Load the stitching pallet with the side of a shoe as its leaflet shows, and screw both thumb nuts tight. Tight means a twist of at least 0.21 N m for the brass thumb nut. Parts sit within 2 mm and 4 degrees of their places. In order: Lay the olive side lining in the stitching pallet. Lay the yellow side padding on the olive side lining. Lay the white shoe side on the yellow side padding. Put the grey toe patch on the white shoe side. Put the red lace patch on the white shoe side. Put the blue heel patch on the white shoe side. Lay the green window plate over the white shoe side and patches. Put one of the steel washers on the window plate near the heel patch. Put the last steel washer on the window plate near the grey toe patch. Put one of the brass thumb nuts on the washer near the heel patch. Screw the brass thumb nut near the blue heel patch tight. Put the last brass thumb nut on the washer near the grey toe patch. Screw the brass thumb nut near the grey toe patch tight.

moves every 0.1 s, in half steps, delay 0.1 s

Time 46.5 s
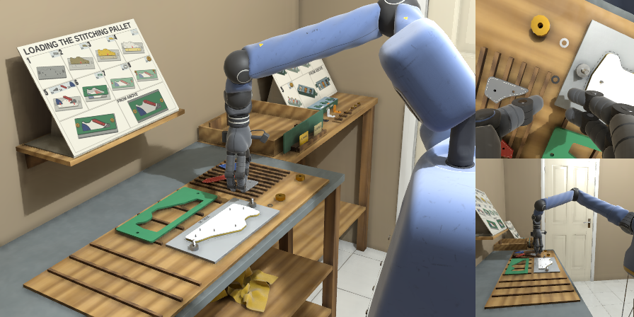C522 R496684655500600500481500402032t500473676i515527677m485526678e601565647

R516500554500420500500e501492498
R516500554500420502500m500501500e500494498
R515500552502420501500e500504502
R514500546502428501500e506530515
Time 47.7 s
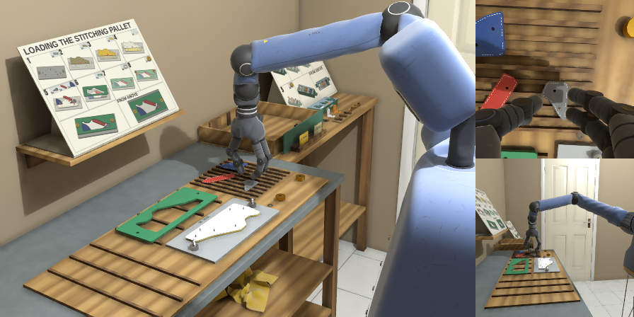C522 R502686679500600500583500444033t500471677i515527678m485527678e606573651

R501498498
R501508496500498500500
R500522494
R501524496500498500500
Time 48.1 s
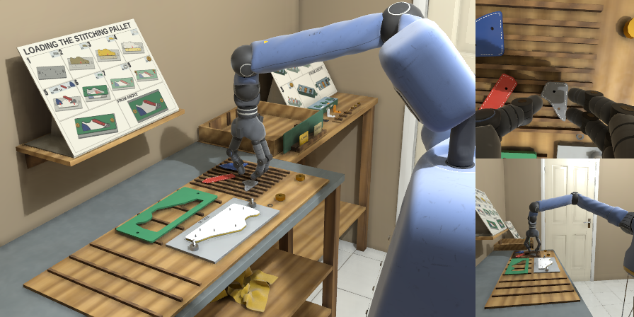C522 R503687679500600500583500445033t500471677i515527678m485527678e606573651

R501516496
R501508496
R501506496t500504500i500496500m500496500
R501504498t500505500i500495500m500495500
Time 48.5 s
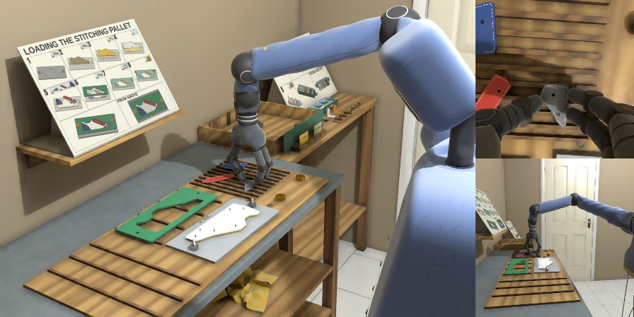C522 R503692678500600500584500445033t500471677i515527678m485527678e605576652

R500502498t500505500i500495500m500495500
Rt500505500i500495500m500495500
Rt500505500i500495500m500494500
Rt500501500i500499500m500499500
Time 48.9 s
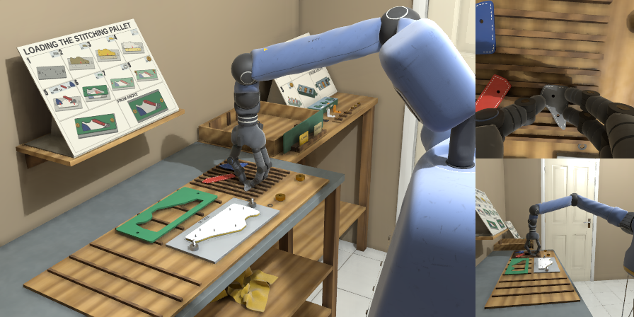C522 R503692678500600500584500445024t500476677i515523678m485522678e605576652

Rt500504498i500497498m500497498
Rt500508497i500494498m500494498
Rt500511496i500492497m500492497
hold
R501498496
R501494496t500510497
R501478496
R498460490500504500500
R488452468502524500500
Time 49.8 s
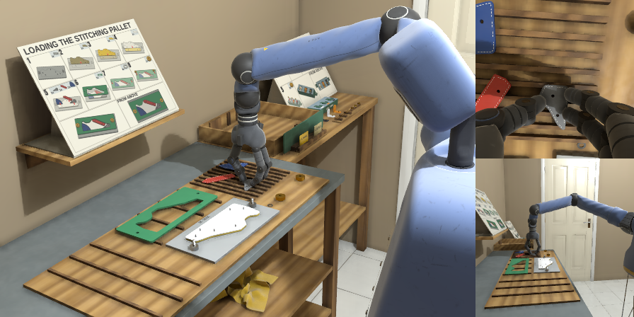C522 R503691678500600500584500445024t500476677i515523678m485522678e606576652

R478454446502544500500
R471470435500562500500
R471488433498572499500
R471496433498576499500
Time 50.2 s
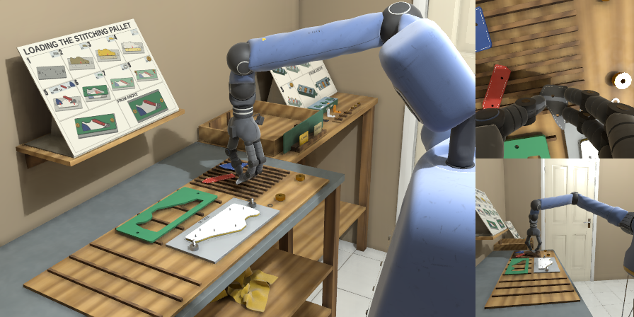C522 R498682668499600501563501422024t500476677i515523678m485522678e604573651

R470498431500578500500
R470496429500578500500e469510501
R470496429500578500500e467504498
R470496429498578500500e467506498
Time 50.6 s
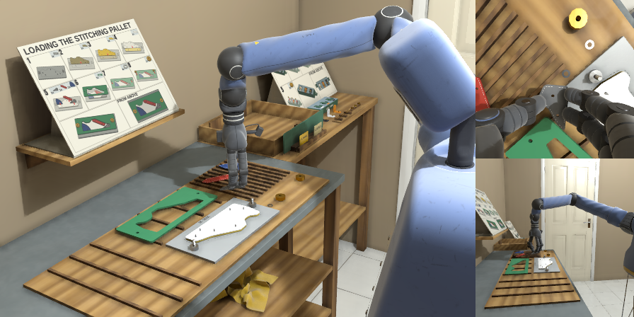C522 R492682654500600501509501400024t500476677i515523678m485522678e599575651

R470498431498578500500e465508499
R470498431498578500500e465508499
R470498431500578500500e460510498
R472496431500578500500e460512498
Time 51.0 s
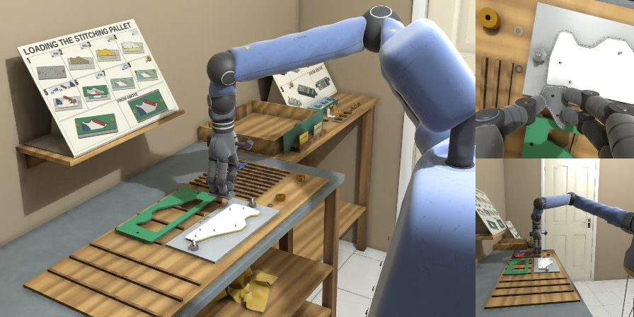C522 R485682638500600501451501413024t500476677i515523678m485522678e591575650

R470496431498578500500e460510496
R470498431498578500500e459508494
R470498431500578500500e455508493
R470498431500578500500e455510493
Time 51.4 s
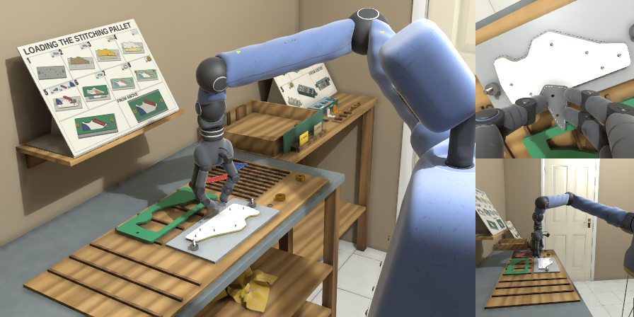C522 R478682623500600501410501456024t500476677i515523678m485522678e581576649

R470496429498578500500e457510492
R473498433498576500500e457496486
R474498436500572500500e457480478
R475498442500566502500e463458468
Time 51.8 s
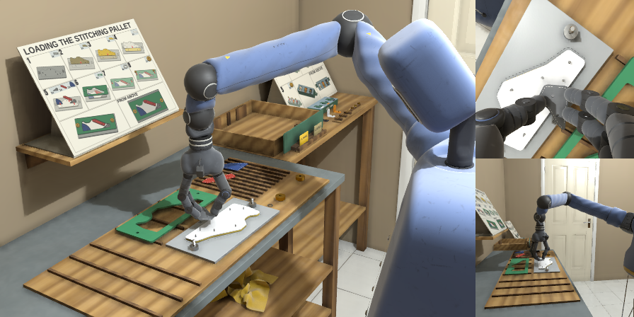C522 R472683609501600500401501514024t500476677i515523678m485522678e571576646

R480500453500554502500e471452468
R488498468498538500500e481476482
R493500481498524500500e491500496
hold
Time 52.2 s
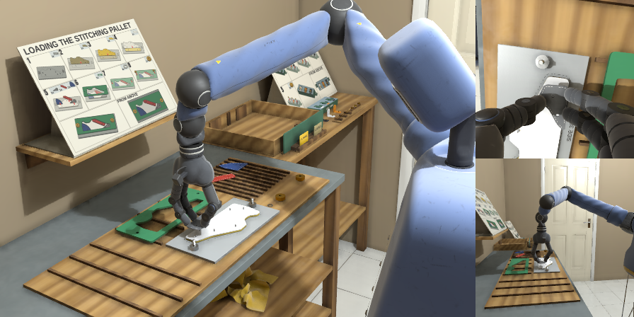C522 R467683599501600501415500553024t500476677i515523678m485522678e563567639

hold
hold
R499510496500498500500
R497522497500496500500
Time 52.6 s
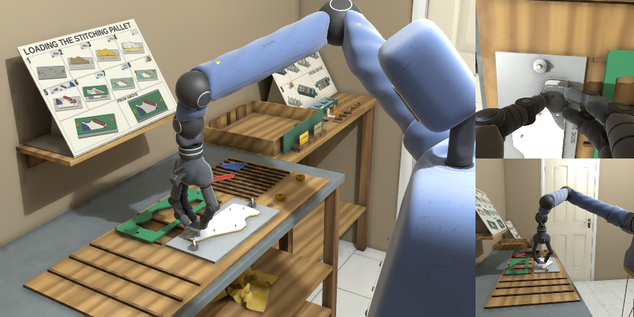C522 R467683598500600500418500557024t500476677i515523678m485522678e563567639

R498520499
R500514498500498502500
R501512496
R501508498
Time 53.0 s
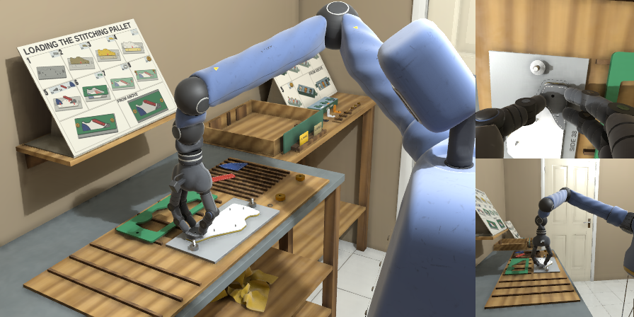C522 R466688598500600500416500555024t500476677i515523678m485522678e562570640

R500504498
hold
hold
R501496498
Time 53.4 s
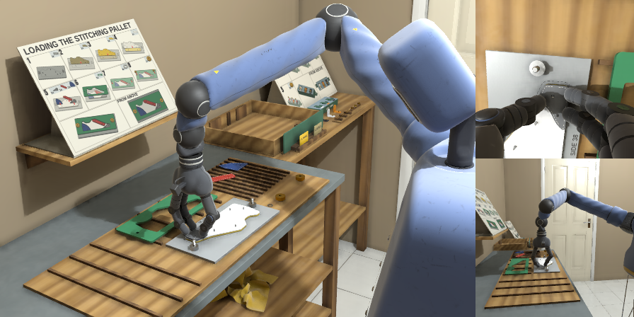C522 R466690598500600500416500555024t500476677i515522678m485522678e561571640

Ri500493498m500493498
R501498498t500507497i500495498m500495498
Rt500501499i500500499m500500499
Rt500497500i500503500m500503500
R500498498t500496500i500503500m500504500
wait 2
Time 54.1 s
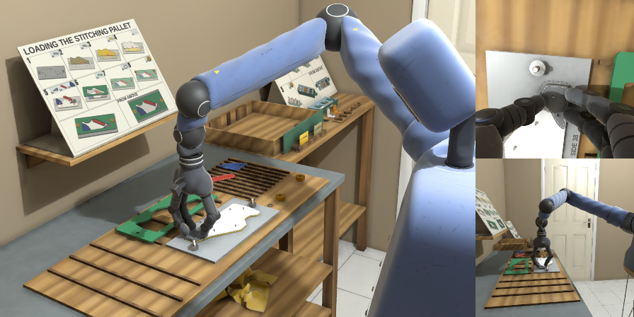C522 R466690598500600500416500555028t500474677i515524678m485524678e562571640

R502474500500498500500
R502452508500492500500t500504500i500496500m500496500e513474493
R506456540502466500500t500505500m500495500
R511474569502440500500t500505500i500496500m500495500e534482504
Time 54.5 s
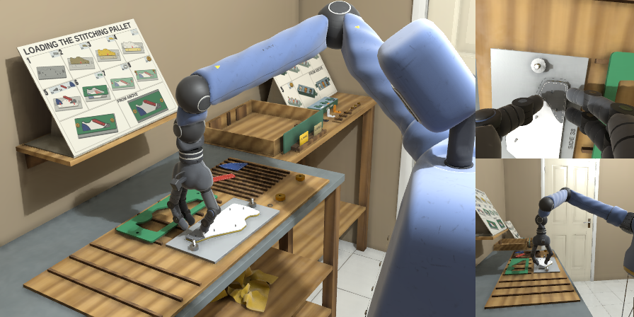C522 R466685599500600500415500552030t500473677i515525678m485525678e563568640

R513490585500430498500t500502500i500499500m500498500e535480501
R514498589500428498500t500505499i500496499m500496499e531482500
R514500587500428500500t500501500i500499500m500499500e528492505
R514500587500428502500t500504499i500497499m500497499e527496508
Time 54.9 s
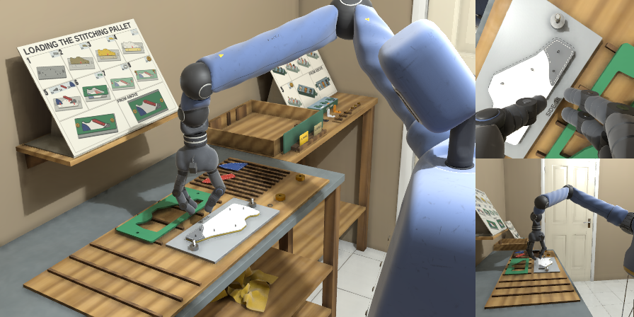C522 R469682617501600500400501505020t500478676i515521678m485521678e571563640

R513502585502428501500t500499500i500500501m500500501e520498505
R512502588502426501500e513498503
R512502588502426500500e511496501
R514502587502428500500e506496500
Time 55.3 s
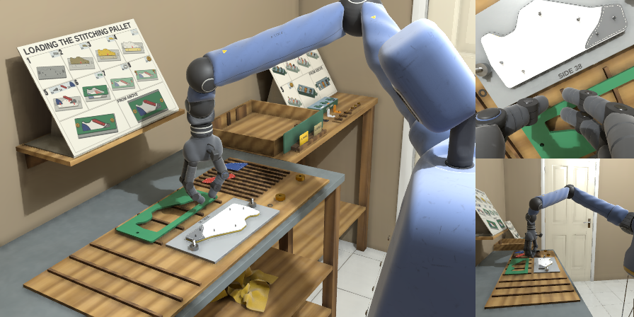C522 R472683637500600499413500451018t500479676i515520678m485520678e576562641

R514502589502426501500e503494497
R514500589502424501500
R514500589502424501500
R515502591502424500500
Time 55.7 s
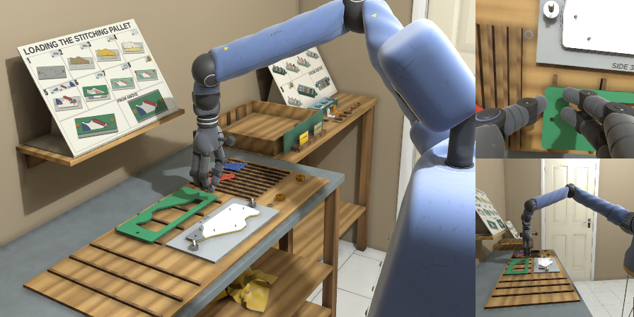C522 R475684658500600499453499412019t500479676i515520678m485520679e578560640

R514502587502426500500e486512503
R513500583502430501500e491528513
R513502575502438501500e497538519
R510500564502448501500e495542520
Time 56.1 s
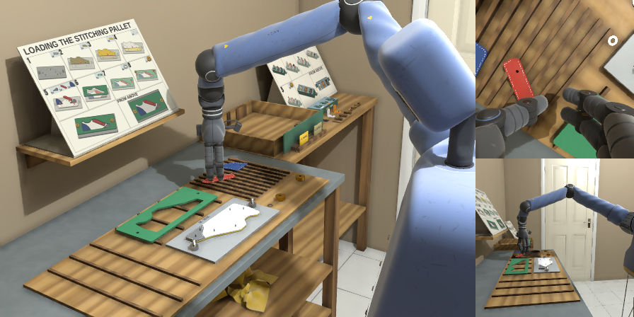C522 R477685678500600499508499400019t500479676i515520678m485520679e577562641

R507498544502462500500e494540518
R504498524502476500500e496536516
R502498510502488500500e494524510
hold
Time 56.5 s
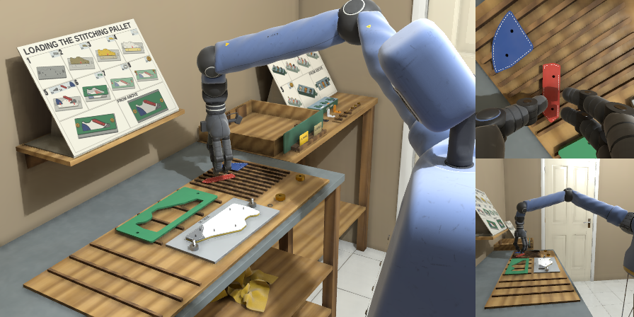C522 R479686689500600499538499407019t500479676i515520678m485520679e577569645

hold
hold
R501510498e499526511
R503524495e505544519
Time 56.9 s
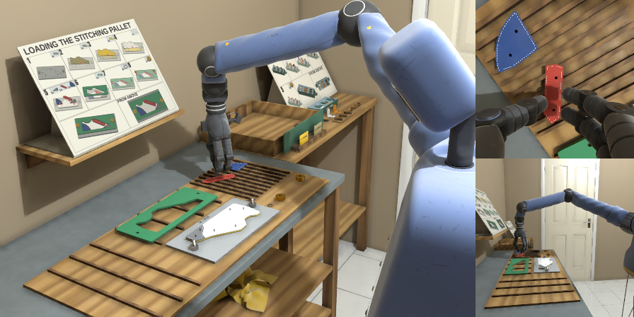C522 R479686689500600500539500408019t500479676i515520678m485520679e577570645

R505524497e505544519
R503514497e501534514
R501508496e498526509
R501508496t500503501i500495500m500494500e498526509
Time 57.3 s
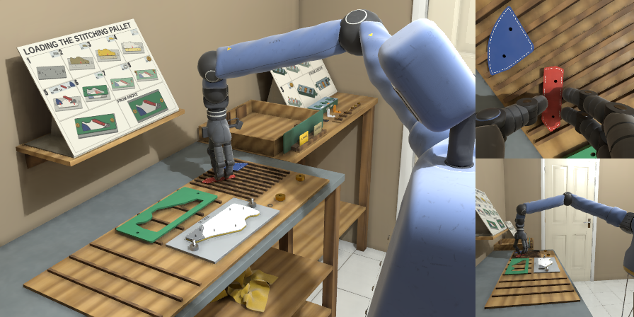C522 R479691689500600500539500408019t500479676i515520678m485520679e579577649

Rt500504501i500494500
R500500500t500505500i500494499m500493499
Rt500506500i500494500m500493500
Rt500506500i500495500m500494500
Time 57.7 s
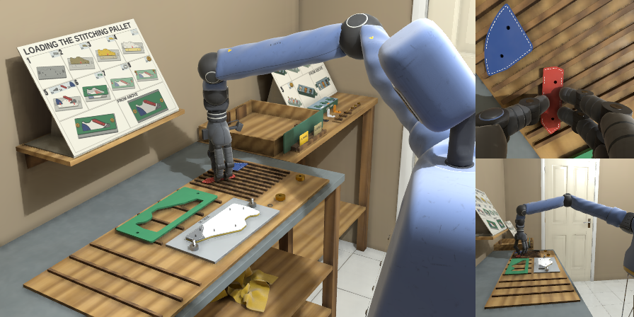C522 R479692689500600500539500408011t500481677i515515678m485514679e579579650

Rt500501499i500499500m500498499
Rt500505497i500497498m500496497
Rt500509496i500495497m500493496
Rt500511496i500493497m500491497
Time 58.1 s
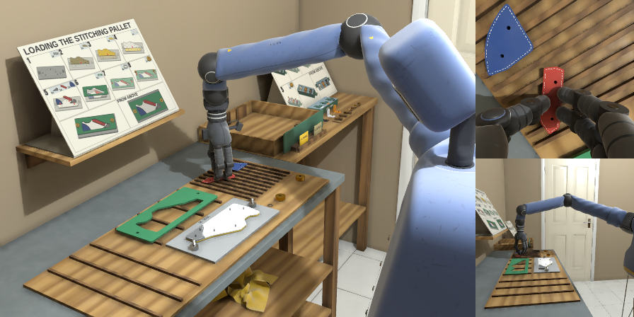C522 R479692689500600500539500408008t500482677i515513678m485513679e579579650

R501500496m500491497
R501498496
R501492496
R501476496500498500500
R501460489500494500500
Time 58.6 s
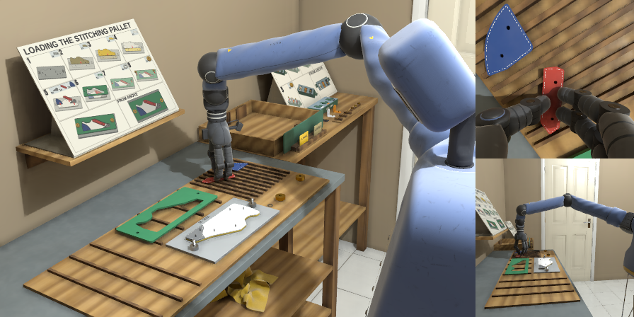C522 R479692689500600500539500408008t500482677i515513678m485513679e579579650

R504452466500476500500
R504456441500454500500
R502468427500436500500e512468489
R503486423500424500500e510470489
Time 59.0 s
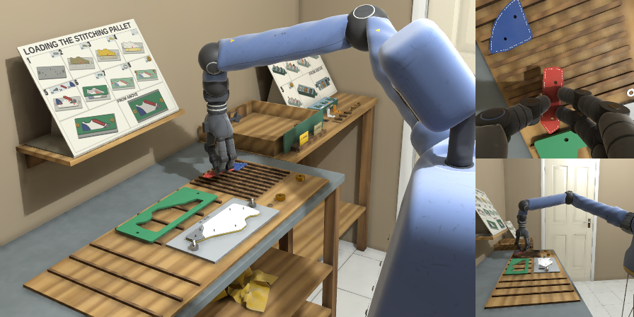C522 R480683680500600500561500421008t500482677i515513678m485513679e583573648

R505496420500418500500e508474490
R505498420500416500500
R505496420498416499500e509502502
R505496422498416499500e508510506
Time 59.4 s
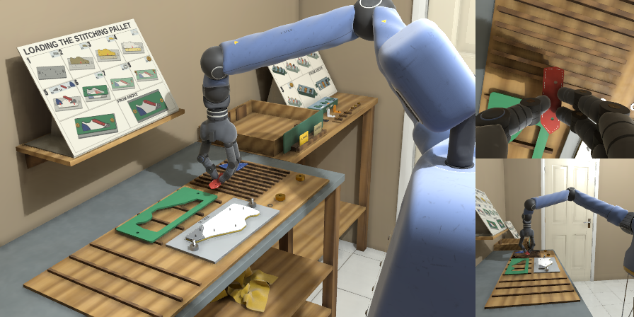C522 R481682663500600501596501472008t500482677i515513678m485513679e586566645

R505498422498416500500e504496499
R505496420498416500500
R504496419498416500500e497494497
R505496420500414500500e499510504
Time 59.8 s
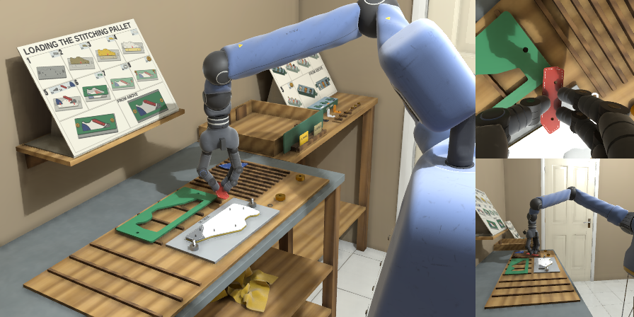C522 R482682646500600500593500536008t500482677i515513678m485513679e588564645

R505498422500416500500
R505498422498416500500
R503496421498416499500
R505496420498416499500e482480486
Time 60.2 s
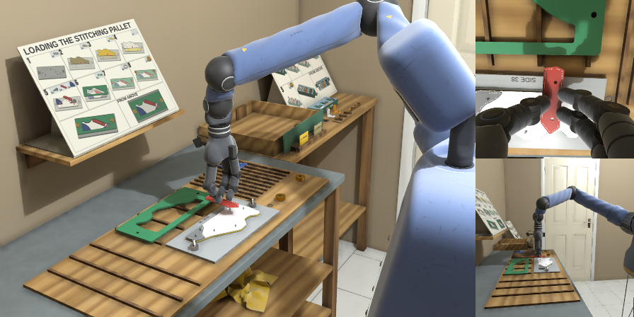C522 R483682629500600501552500585008t500482677i515513678m485513679e587563644

R505498422498416500500e487502499
R504498427500420500500e489514505
R505500437500430500500
R503500446498442500500
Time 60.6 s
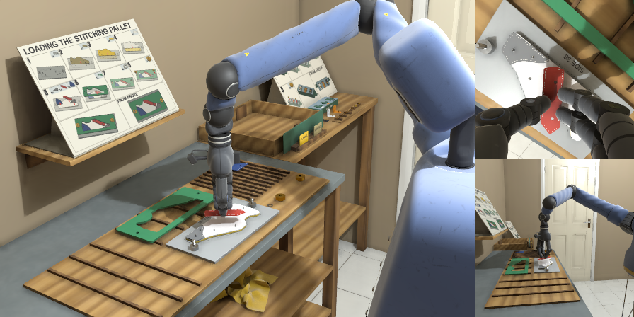C522 R484683613500600501492499600008t500482677i515513678m485513679e584561642

R503500462498458500500
R502500477498472499500
R501500487498486499500
hold
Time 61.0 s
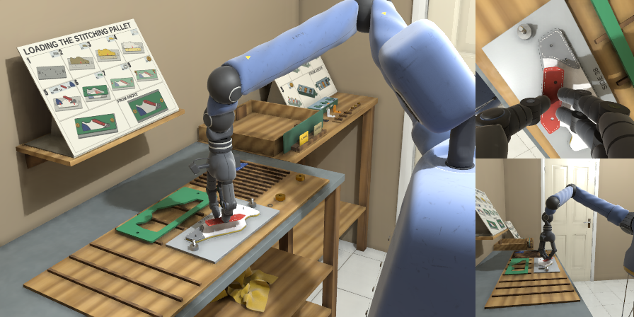C522 R485683606500600500463500593008t500482677i515513678m485513679e581560641

hold
R501496498
R501498498
R501510498
R500522498502498500500
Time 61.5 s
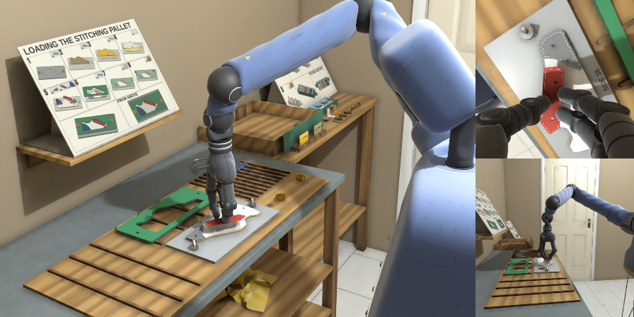C522 R485684606500600499463501593008t500482677i515513678m485513679e581560641

R500520500
R500514498500498502500
R501510498e501506504
R501508498
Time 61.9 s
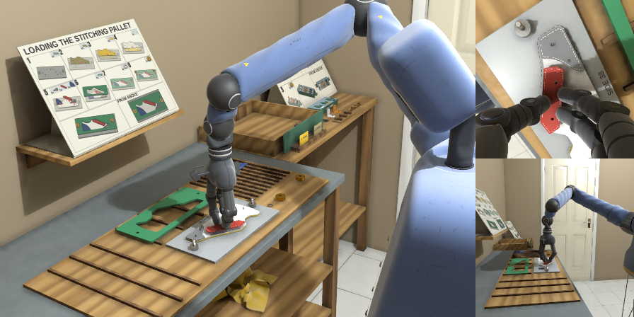C522 R484688606500600500462500592008t500482677i515513678m485513679e580563642

R501504496
hold
hold
hold
R500498498t500509497i500495498m500493497
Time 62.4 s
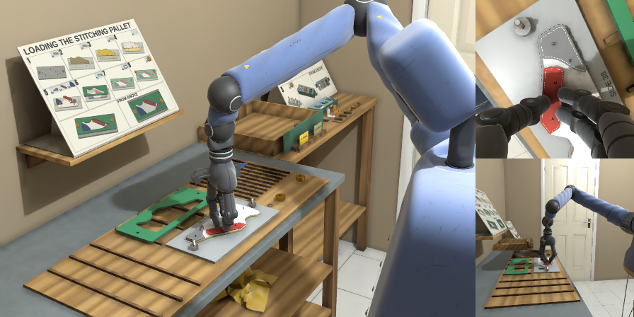C522 R485690606500600500462500592008t500482677i515513678m485513679e580563642

Rt500503498i500500499m500499498
Rt500497499i500506500m500506499
R501498498t500495500i500508500m500508500
Rt500494500m500508500
Rt500497500m500504500
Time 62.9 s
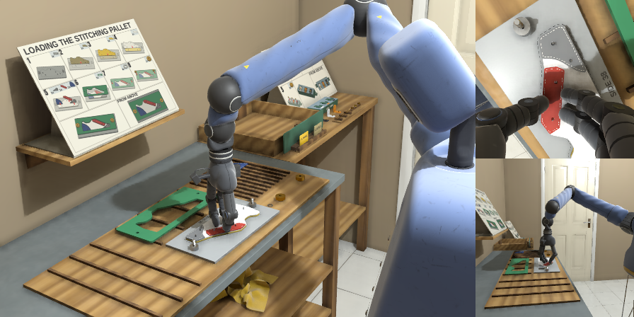C522 R485690606500600500462500592017t500479676i515519678m485519678e580563642

R500494498t500499500
R500474500500502500500
R501454506500510500500t500496500i500505500m500505500
R504456532500538500500t500488500i500512500m500512500
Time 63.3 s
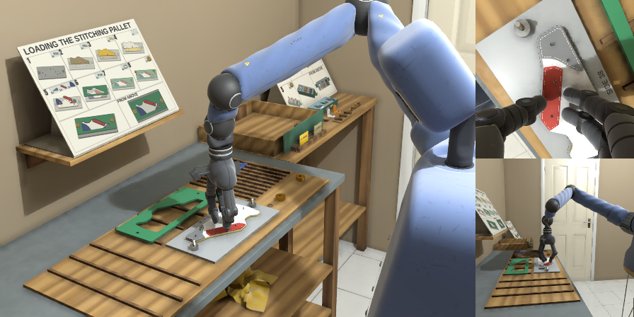C522 R484686606500600500463500593022t500477676i515521678m485521678e580562642

R505470563500566500500
R506488581500584498500e527520516
R505498585500594498500e522522515
R505502587502596500500
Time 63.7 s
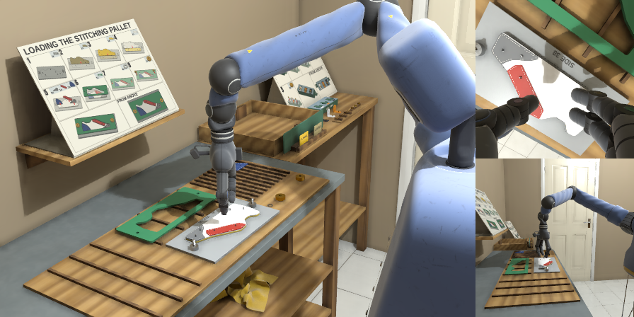C522 R485682621500600499515501599044t500466677i515533678m485532678e587563644

R507502587502594500500
R507500587502594500500e517530516
R507502587502596500500e512526514
R507500587502594500500e510528514
